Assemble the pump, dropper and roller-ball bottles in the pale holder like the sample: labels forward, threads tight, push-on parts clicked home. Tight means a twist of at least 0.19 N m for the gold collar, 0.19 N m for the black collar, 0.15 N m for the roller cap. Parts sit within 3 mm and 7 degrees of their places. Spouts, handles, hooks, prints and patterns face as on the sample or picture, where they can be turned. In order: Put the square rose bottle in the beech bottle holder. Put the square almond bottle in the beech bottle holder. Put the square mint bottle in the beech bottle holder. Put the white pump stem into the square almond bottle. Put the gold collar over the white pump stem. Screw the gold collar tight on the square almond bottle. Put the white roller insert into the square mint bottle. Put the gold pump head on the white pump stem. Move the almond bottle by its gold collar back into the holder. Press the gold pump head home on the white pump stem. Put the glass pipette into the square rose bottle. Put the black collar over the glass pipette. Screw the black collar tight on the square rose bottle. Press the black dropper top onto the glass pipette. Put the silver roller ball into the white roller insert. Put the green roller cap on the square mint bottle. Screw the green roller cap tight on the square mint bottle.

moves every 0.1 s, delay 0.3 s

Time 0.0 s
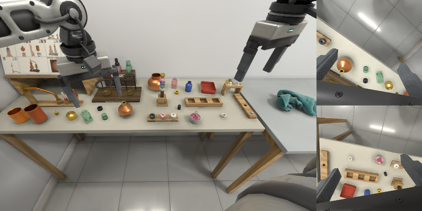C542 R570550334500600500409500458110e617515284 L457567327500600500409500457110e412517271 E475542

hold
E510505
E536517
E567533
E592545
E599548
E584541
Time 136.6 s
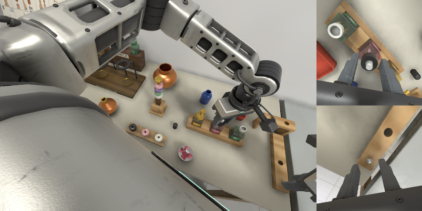C557 R601617254500600500593500538035e619545186 L558610300500600500413500450039e498530332 E537557

L500500500500447500500
L500500500500447500500
L500500500500447500500
L500500500500447499500e501497500
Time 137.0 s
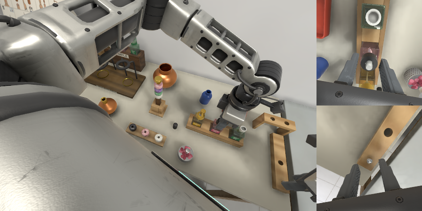C557 R601617254500600500593500538035e619545186 L558610301500600500466500406039e498531332 E537557

L500500500500447499500
L500500500500447500500
L500500500500447500500
L500500500500447500500
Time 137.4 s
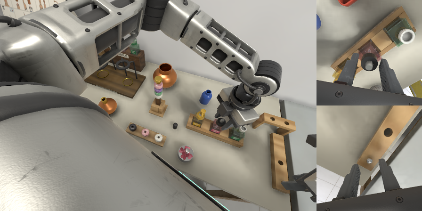C557 R601617254500600500593500538035e619545186 L558609300500600500552500415039e498530332 E537557

L500500500499447500500
L500500500500447500500
L500500500500447500500
L500500499500447500500
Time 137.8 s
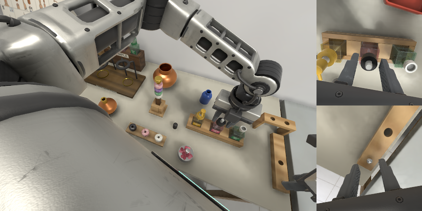C557 R601617254500600500593500538035e619545186 L558609301500600500597500478039e498531332 E537557

L499500500500450500500e500499500
L500500500500469500500
L500500500500489500500
hold
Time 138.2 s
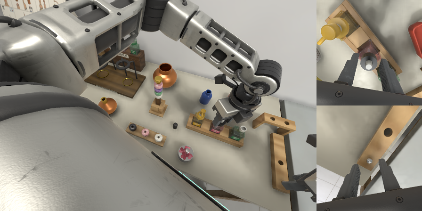C557 R601617254500600500593500538035e619545186 L558609300500600500589500545039e497531332 E537557

L500500500500500500484
hold
hold
hold
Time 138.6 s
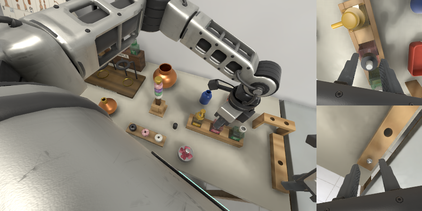C557 R601617254500600500593500538035e619545186 L558610300500600500579500561036e498532332 E537557

L500500500500504500500
L500500500500523500500
L500500500500542500500
L500500500500551500500
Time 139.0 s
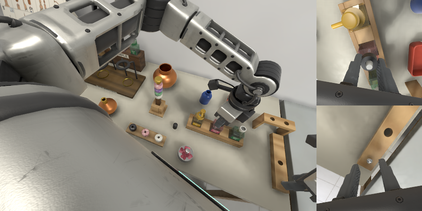C557 R601617254500600500593500538035e619545186 L558610300500600500581500559028e498532332 E537557

L500500500500553500500
L500500500500553500500
L501500500500553500500
L501500500500553500500e502497499
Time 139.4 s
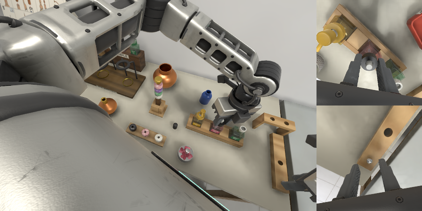C557 R601617254500600500593500538035e619545186 L558610300500600500600500493028e498532332 E537557

L500500500500553500500
L500500500500553499500
L500500500500553499500
L501500500500553500500
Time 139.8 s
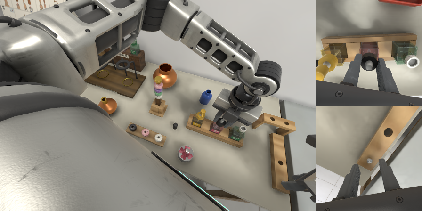C557 R601617254500600500593500538035e619545186 L558610300500600500557500418028e498531332 E537557

L501500500500554500500
L501500500500554500500
L500500500500553500500
L500500500500553500500
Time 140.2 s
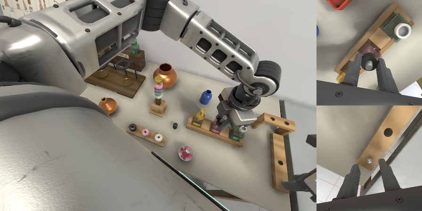C557 R601617254500600500593500538035e619545186 L558610300500600500480500402028e498531332 E537557

L500500500500553499500e501495500
L500500500500553500500
L500500500500553500500
L500500500500553500500
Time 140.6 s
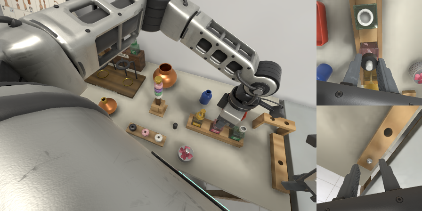C557 R601617254500600500593500538035e619545186 L558610300500600500422500437028e498531332 E537557

L500500500500553500500
L500500500500554500500
L500500500500554500500
L500500500500553500500
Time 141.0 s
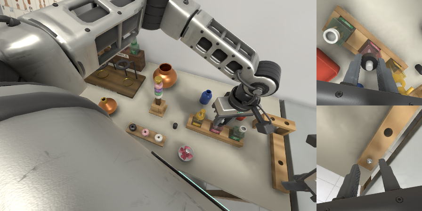C557 R601617254500600500593500538035e619545186 L558610300500600500402500521028e498530332 E537557

L500500500500553500500
L501500500500553500500
L501500500500553500500
L500500500500553499500
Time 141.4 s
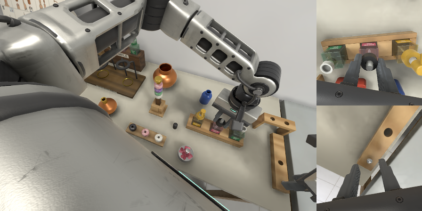C557 R601617254500600500593500538035e619545186 L558610300500600500439500579028e498531332 E537557

L500500500500550499500e501496500
L500500500500531500500
L500500500500511500500
hold
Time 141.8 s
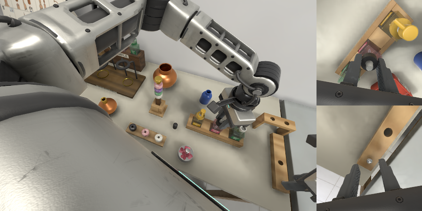C557 R601617254500600500593500538035e619545186 L558610300500600500518500598028e498530332 E537557

hold
L500500500500500500511
hold
hold
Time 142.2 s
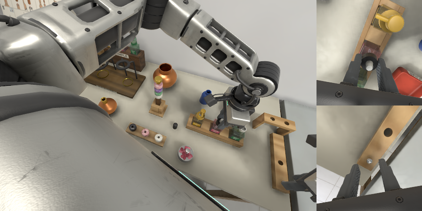C557 R601617254500600500593500538035e619545186 L558610300500600500522500598028e498530332 E537557

hold
L500500500500497500500
L500500500500480500500
L500500500500463500500
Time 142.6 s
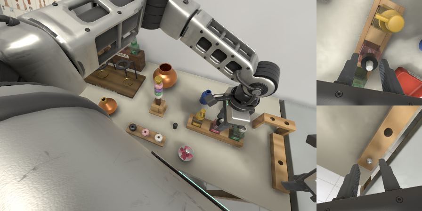C557 R601617254500600500593500538035e619545186 L558610300500600500522500597039e498530332 E537557

L500500500500455500500
L500500500500454500500
L500500500500454500500
L500500500500454500500
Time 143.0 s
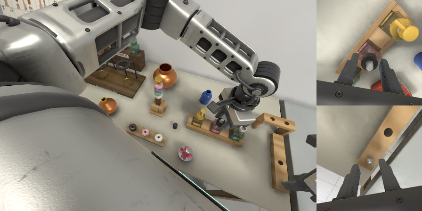C557 R601617254500600500593500538035e619545186 L558610300500600500468500595039e498530332 E537557

L500500500500453500500
L500500500500453500500e500499500
L500500500499454500500
L500500500500454500500
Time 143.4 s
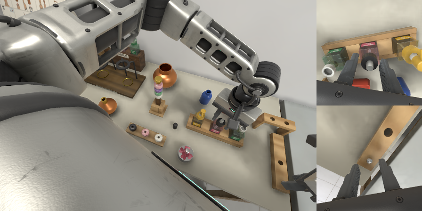C557 R601617254500600500593500538035e619545186 L558610300500600500415500552039e498531332 E537557

L500501500500453500500
L500500500500457500500
L500500500500473500500
hold
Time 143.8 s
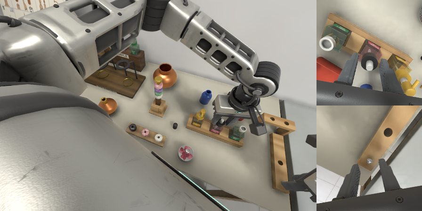C557 R601617254500600500593500538035e619545186 L558610300500600500400500494039e498531332 E537557

hold
L500500500500500500485
hold
hold
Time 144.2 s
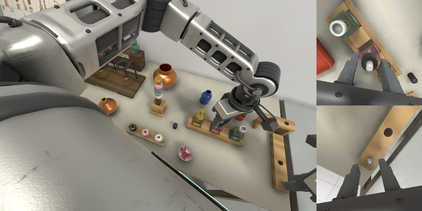C557 R601617254500600500593500538035e619545186 L558610300500600500405500470039e498532332 E537557

hold
L500500500500504500500
L500500500500520500495e501495500
L500500500500537500500
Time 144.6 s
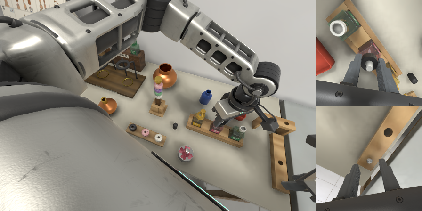C557 R601617254500600500593500538035e619545186 L558610300500600500405500470028e498532332 E537557

L500500500500545500500
L500500500500544500500
L500500500500488500500
hold
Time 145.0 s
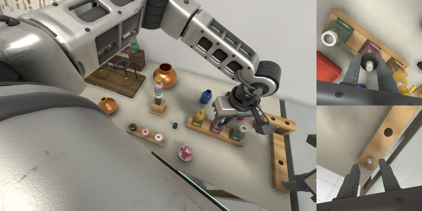C557 R601617254500600500593500538035e619545186 L558610300500600500401500515029e498530332 E537557

hold
hold
hold
L500500500500522500500
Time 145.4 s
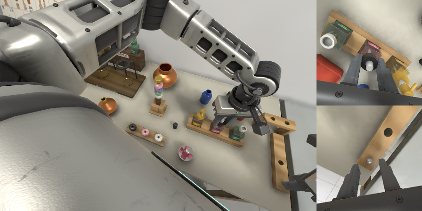C557 R601617254500600500593500538035e619545186 L558610300500600500400500504028e498531332 E537557

L500500500500543500500
L500500500500550500500
L500500500500548500500
L500500500500531500500
L500500500500512500500
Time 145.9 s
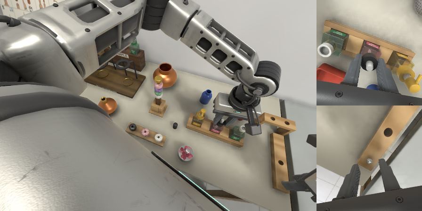C557 R601617254500600500593500538035e619545186 L558610300500600500410500543028e498531332 E537557

hold
hold
L500500500500514500500
L500500500500525500500
